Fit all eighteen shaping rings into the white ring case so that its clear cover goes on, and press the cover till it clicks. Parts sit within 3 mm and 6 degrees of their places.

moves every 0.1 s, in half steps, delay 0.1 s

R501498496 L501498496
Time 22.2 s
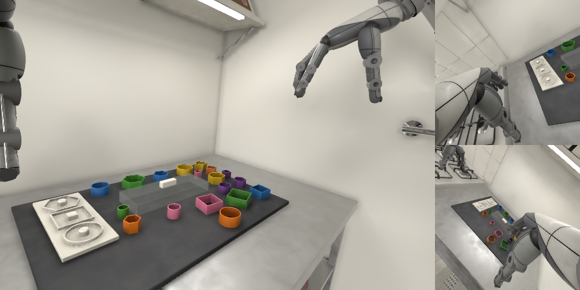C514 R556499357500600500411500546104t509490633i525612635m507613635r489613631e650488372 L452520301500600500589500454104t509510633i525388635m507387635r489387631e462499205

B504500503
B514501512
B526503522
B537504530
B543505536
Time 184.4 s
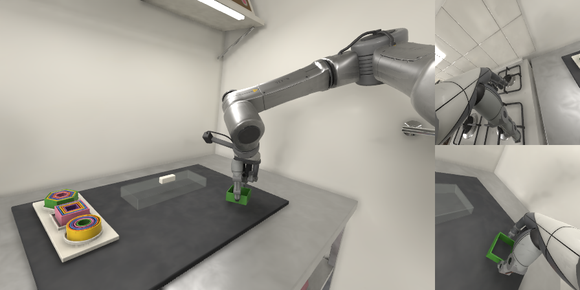C514 R525569403500600500536500593036t513514634i517585636m507547576r489544569e591477385 L413520283500600500595500470104t509510633i525388635m507387635r489387631e439499190

R444444474500508500500t501512499m500500497r500500497
R417464463500510500500t501512499m500500497r500500497e399478511
R404482459500510498500t500512499i500488498m500500497r500501497e375474506
R402492456500510500500t500512499m500500497r500501497e370478498
R404498455500510500500t501512499m500500497r500501497
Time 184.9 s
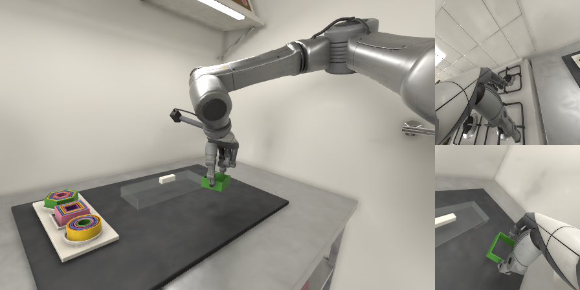C514 R502559394500600500544500590036t513514634i516584635m507547571r489544563e567472386 L412520283500600500595500470104t509510633i525388635m507387635r489387631e439499190

R404496455500512500500t500512499m500501497r500501498
R404498457500512500500t500512499
R404498457500510502500t500512499m500501499r500502499
R404498457500510502500t500512499
R406498457500510502500t500512499
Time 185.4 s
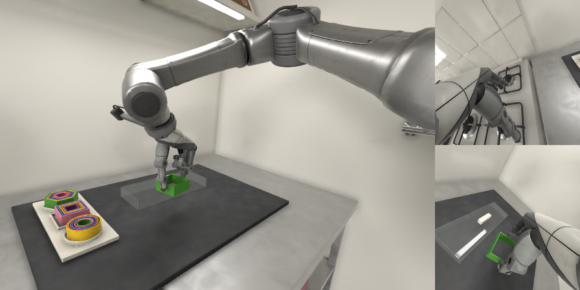C514 R478559384501600500553499585036t513514634i516584635m507548568r489546561e542471382 L413520283500600500595500470104t509510633i525388635m507387635r489387631e439499190

R404498455500510502500t500512499
R404498455500510502500t500512499
R406496457500510502500t500512499e402518444
R406498459502510502500t500512499
R408498459502510502500t500512499
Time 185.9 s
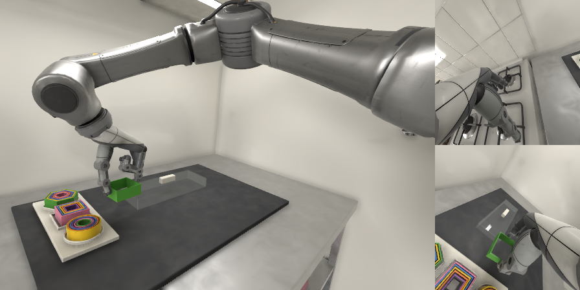C514 R448559371501600500562500578036t513514634i516584635m507548568r489547560e510477366 L413520283500600500595500470104t509510633i525388635m507387635r489387631e439499190

R416502461500510502500t500512499
R431506468500508502500t500512499
R450510475502506502500t500512499
R472512487t500512499
R489512494t500512499
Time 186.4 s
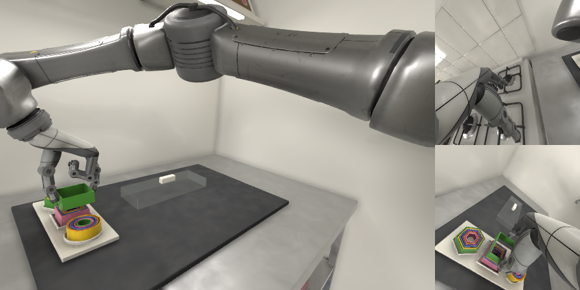C514 R431562364501600500568500574036t513514634i516584635m507548568r489547560e495485353 L413520283500600500595500470104t509510633i525388635m507387635r489387631e439499190

R498506498t500512499
Rt500512499
Rt500512499
R502498498t500512499i502489499
Rt500512499
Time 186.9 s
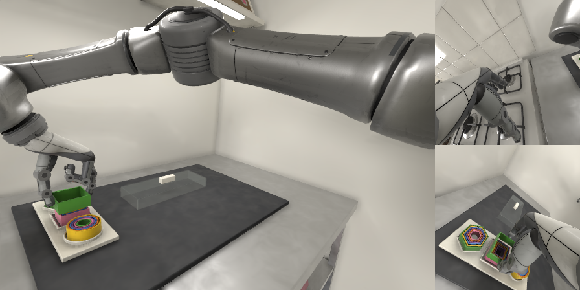C514 R430563363500600500567500574036t513514634i516584635m507548568r489547560e494486353 L413520283500600500595500470104t509510633i525388635m507387635r489387631e439499190

Rt499512499
R504498499t499512499
Rt499512499
Rt499512499
Rt499512499
Rt499512499
R502498498t499512499
R502500498500502500500t500512499
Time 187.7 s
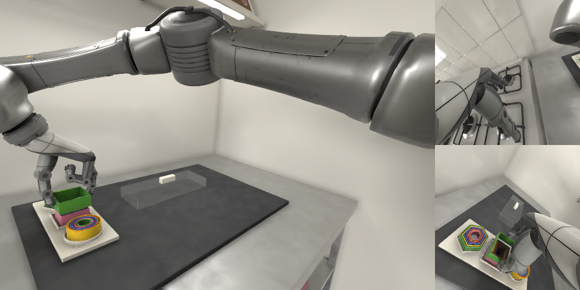C514 R430563364500600500567500574036t513514634i517584636m507548568r489547560e494485353 L413520283500600500595500470104t509510633i525388635m507387635r489387631e439499190

R504502499500506500500t500512499
R504506499500506502500t500512499
R502510498t500512499
R502516498t500512499
R503520496t500512499
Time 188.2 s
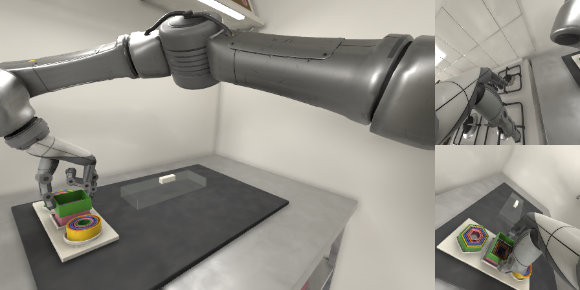C514 R430566364499600500570501572036t513514634i517584636m507548568r489547560e494488353 L413520283500600500595500470104t509510633i525388635m507387635r489387631e439499190

R503522496t500512499
R502518498t500512499
R502510498t500512499
Rt500512499
R503498496t500512499
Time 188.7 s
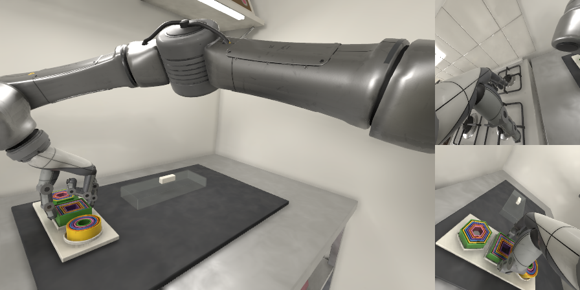C514 R430571364499600500570501572036t513514634i517584636m507548568r489547560e493490353 L413520283500600500595500470104t509510633i525388635m507387635r489387631e439499190

Rt500512499
R502498498t500512499
R502494498t500512499i500489499
R502486498502498498500t500512499
R503476496504498499500t500512499
R503468496506500499500t501512498
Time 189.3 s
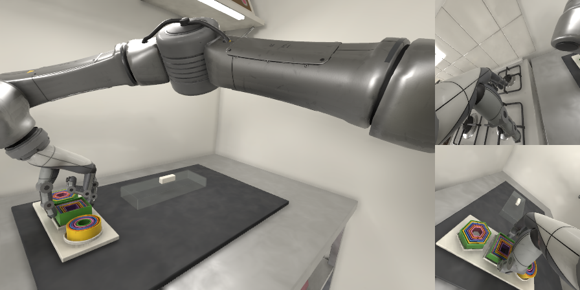C514 R431568364500600501569499572036t513514634i516585636m507548568r489547560e493489353 L413520283500600500595500470104t509510633i525388635m507387635r489387631e439499190

R502468498506500499500t501512498
R504480499504498499500t500512499
R506490499t500512499
Rt500512499
Rt500512499
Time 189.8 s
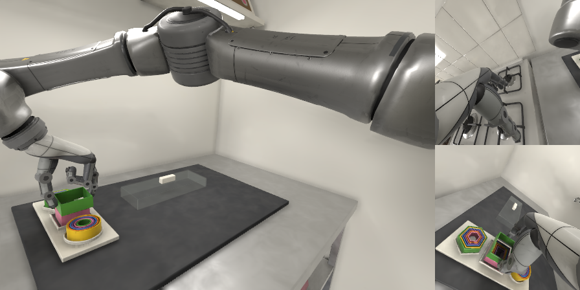C514 R431564364501600504568497573036t513515634i516585636m507548568r489547560e494486352 L413520283500600500595500470104t509510633i525388635m507387635r489387631e439499190

Rt500512499
Rt500512499
R500498498498502500500t500512499
R498496498496502501500t500512499
R499498496495502503500t500512499
R501502496t500512499
R502506498t500512499
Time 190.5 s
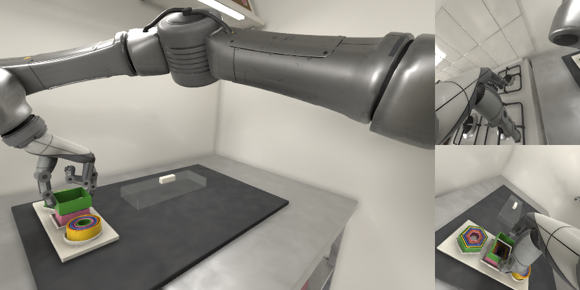C514 R430564364500600501570499572036t513515634i516585636m507548568r489547560e494486353 L413520283500600500595500470104t509510633i525388635m507387635r489387631e439499190

R502506498t500512499
R502506498t500512499
R502506498t500512499
R502506498500498500500t500512499
R503506496t500512499
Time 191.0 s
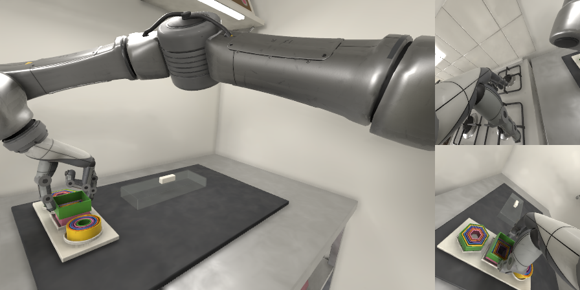C514 R430566364499600501570499572036t513515634i516585636m507548568r489547560e494488353 L413520283500600500595500470104t509510633i525388635m507387635r489387631e439499190

R503506496500498500500t500512499
R500506498t500512499
R502508498t500512499
R503508496t500512499
R503506496t500512499
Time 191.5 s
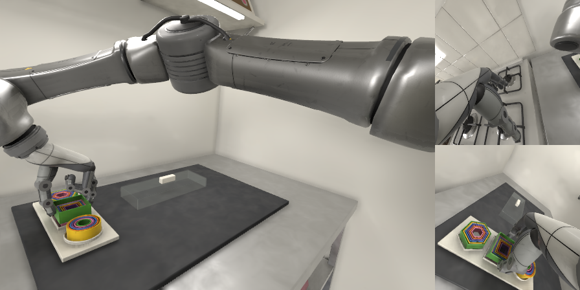C514 R430569364500600501568499573036t513515634i516585636m507548568r489547560e493489353 L413520283500600500595500470104t509510633i525388635m507387635r489387631e439499190

R502506498t500512499
R502506498t500512499
Rt500512499
Rt500512499
Rt500512499
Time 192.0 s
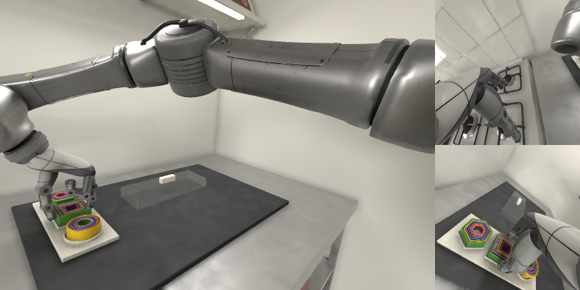C514 R430571363500600501568499573036t513515634i516585636m507548568r489547560e493490352 L413520283500600500595500470104t509510633i525388635m507387635r489387631e439499190

Rt500512498i501488498
R502498498t500506499i501494499
Rt500500501i500500501
R502500498t500500501i500501500
Rt500499500
Ri500501500
Rt500499499i500501500
R502490498t499496500i500505500m500500501
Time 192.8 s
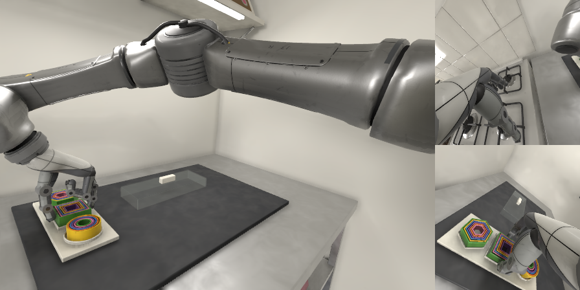C514 R430571364500600501568499573039t512512634i516587636m507548568r489547560e493490353 L413520283500600500595500470104t509510633i525388635m507387635r489387631e439499190

R503480496t499494500i500508500m500499506r500498505
R506466501500496500500i500506500
R511452508500492500500t500498500m500500507r500499506
R519452518500484500500t501504500i500496500m500500507r500498507
R527468529500472500500t501508500i500493500
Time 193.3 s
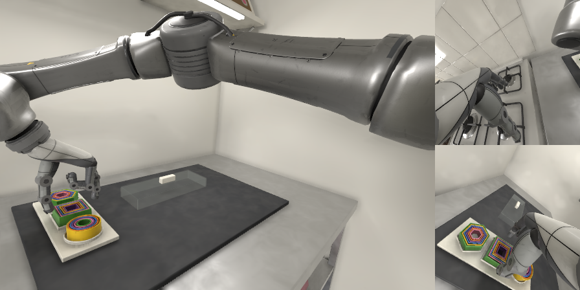C514 R431563365499600501565500576048t511507634i516594636m507547576r489545567e497483356 L413520283500600500595500470104t509510633i525388635m507387635r489387631e439499190

R532482536500466500500t502510500i500490500
R534490536500466500500t502510500i500490500
R534494536500466500500t502509500i500489500
R534496536500466498500t501508500
R535496534500466498500t501507500i500494499
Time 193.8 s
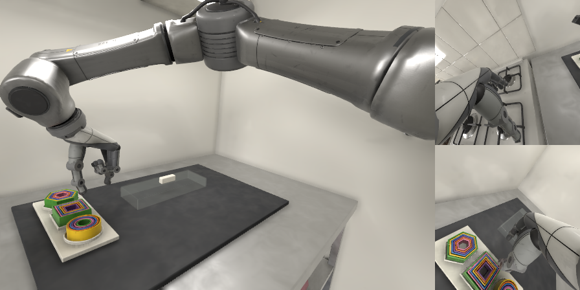C514 R440560375499600501538500593025t514522634i516578636m507547580r489543571e511476367 L413520283500600500595500470104t509510633i525388635m507387635r489387631e439499190

R533496534500466500500t499498500i500496499
R533498534500466500500t500502499i501491498m500500499r500500499
R534498536500466500500t500501500i499498500m499500500r500501500e552488527
R534496536500466500500t500504500i499501501
R533496534500466500500t500500501m500500501r500500501
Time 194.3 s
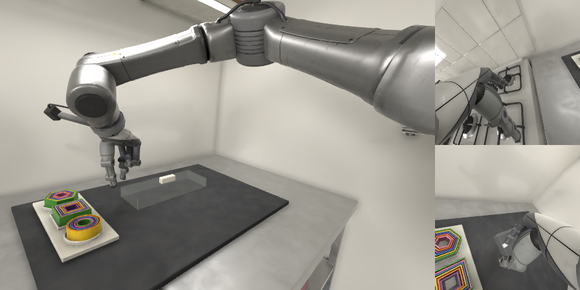C514 R449560386500600501505499600018t514526634i516571635m507547579r489544571e527472376 L413520283500600500595500470104t509510633i525388635m507387635r489387631e439499190

R533496534500466500500t500504499i500496499m501500500r500499500
R535496534500466500500t500501500i500499500m500500501
R535498534500466500500t500502500i500501500
R534498536500466500500
R534496536500466500500
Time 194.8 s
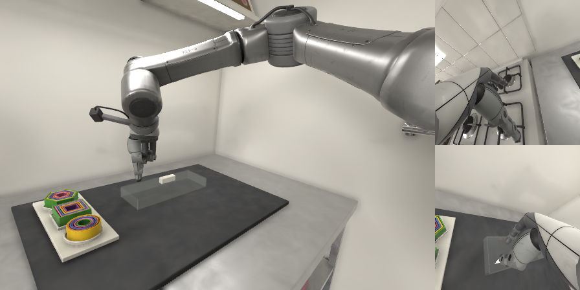C514 R458560396500600501472500596016t515528634i516572635m507547581r489543571e546472383 L413520283500600500595500470104t509510633i525388635m507387635r489387631e439499190

R533496534500466502500
R533498534500466502500
R534498536500466500500
R532498536498466500500
R533500534498466500500
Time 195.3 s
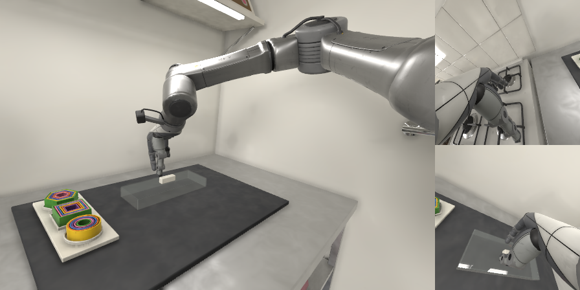C514 R466560407501600501442500582015t515529634i516573635m507547581r489543571e563475387 L413520283500600500595500470104t509510633i525388635m507387635r489387631e439499190

R528502527500474502500
R517504517500484502500
R509504508500492500500
hold
hold
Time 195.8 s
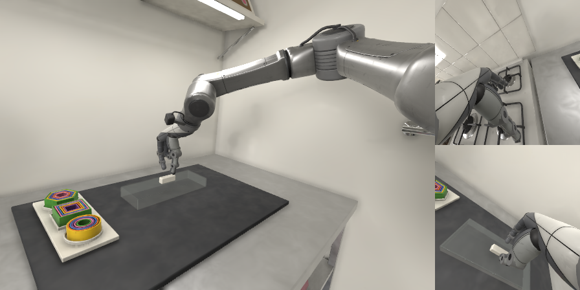C514 R471561412501600500429500570015t515529634i516573635m507547581r489543571e570476387 L413520283500600500595500470104t509510633i525388635m507387635r489387631e439499190

hold
hold
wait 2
R499496496
hold
R501498496
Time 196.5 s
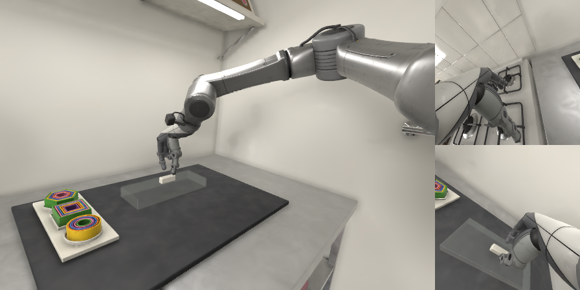C514 R471561412501600500429500570015t515529634i516573635m507547581r489543571e569476387 L413520283500600500595500470104t509510633i525388635m507387635r489387631e439499190

hold
hold
R503506496
R503514496500500502500
R502522498
R502524498t500501500i500499500e482502501
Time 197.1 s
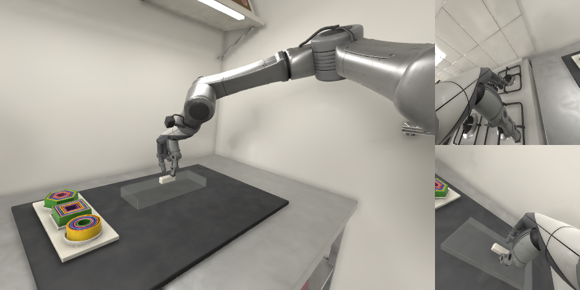C514 R471564412500600500429500570015t515529634i516573635m507547581r489543571e569477388 L413520283500600500595500470104t509510633i525388635m507387635r489387631e439499190

R500518498t501505500i500495500
R501510496t501508500i500492500
Rt500502500i500497500
Rt501506498i501494498m500500499r500501499
R502496498t501514496i502486496m500500496r500500497
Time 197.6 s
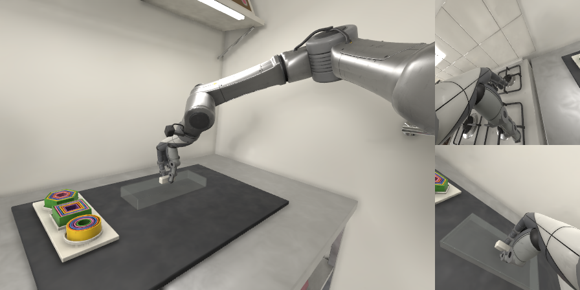C514 R471568412500600500429500570006t516535634i517567635m507547581r489543571e567477388 L413520283500600500595500470104t509510633i525388635m507387635r489387631e439499190

Rt502521493i503480493r500500497
Rt502520493i504480493m500500496r500500497
Rt502521493m500500497r500500497
Rt502520493i503481492m500500497r500500497
Rt502520493m500500497r500500497
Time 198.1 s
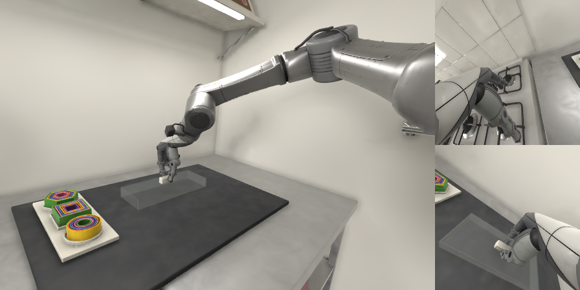C514 R471568412500600500429500570002t517538633i519564635m507547575r489543566e567477388 L413520283500600500595500470104t509510633i525388635m507387635r489387631e439499190

Rt502520493i502480492m500500497r500501497
R503486496t502520493m500500497r500501497
R501470496t502520493i502480492m500500497
R497450493500502500500t502520493m500500497r500501498
R494438489500508500500t502520493m500501497
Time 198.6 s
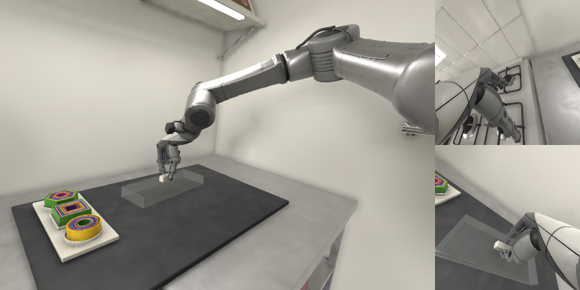C514 R471564412500600500429500570002t516538634i518564635m507547570r489544562e569476387 L413520283500600500595500470104t509510633i525388635m507387635r489387631e439499190

R484452475500520500500t503520492r500502499
R474472465500530500500t502520492
R466486460500536498500t502520492
R467492458500536498500t502520493
R467494458502536500500t502520493e424484485
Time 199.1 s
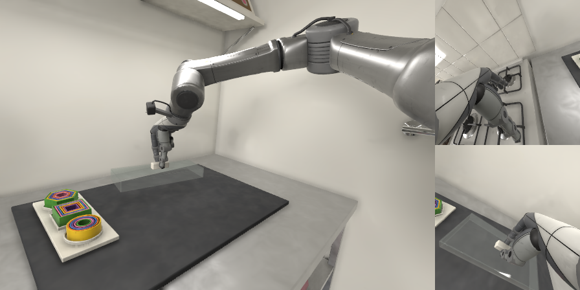C514 R466556406500600499445500583003t516538633i517564635m507548568r489547560e562473386 L413520283500600500595500470104t509510633i525388635m507387635r489387631e439499190

R469496458502536500500t502520493
R469496458502536498500t502520493
R469498458500536498500t502520492
R469498458500536498500t502520492
R469498458500536500500t502520493
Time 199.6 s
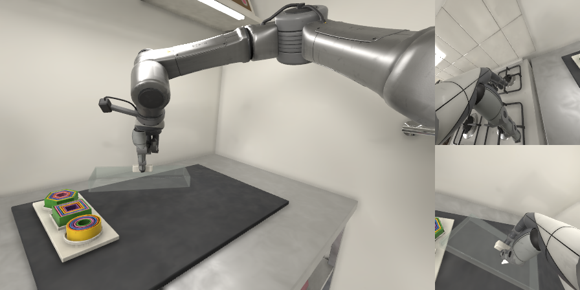C514 R456555394500600500480500598003t516538634i517564635m507548568r489547560e539470380 L413520283500600500595500470104t509510633i525388635m507387635r489387631e439499190

R469498458500536500500t502520493
R470498460500536498500t502520493
R468498460500536498500t502520493
R468498460500536500500t502520492
R469496458500534500500t502520492
